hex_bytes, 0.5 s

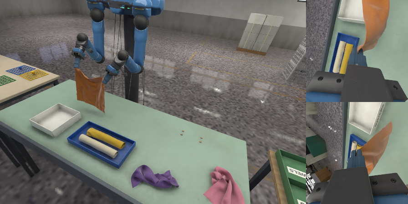R -526 463 1032, -9 74 -67, -3 67 74, 2. L -299 517 928, -55 77 -31, 27 52 81, 2. Base. Camera 824, 5 58 81, 100 -8 0

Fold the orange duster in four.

7BD8A88927CB797BE1FD97F979972A8CB6F1875FB9800800800
